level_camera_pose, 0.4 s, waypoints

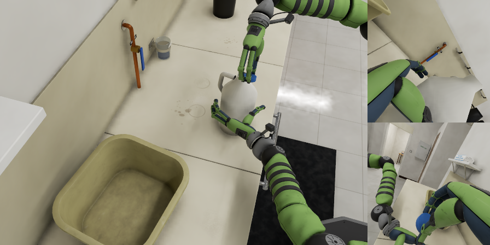R 206 716 783, -6 93 -38, -50 -35 -79, 42, tips 15 8 147, 24 65 144, 6 65 144. L 199 894 830, 9 7 99, 100 0 -9, 118, tips 15 46 129, 23 -121 138, 7 -121 139. Camera 1039, 0 77 64, 100 0 0
R552679446494593462450465421042t500500500i500500500m500500500 L550724458509507599600500491118t500500500i500500500m500500500

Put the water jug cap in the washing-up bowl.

R549677430487577437446441439028t501516502i498488497m500493497 L548722435509507599600500491118t500504495i500486489m499486488
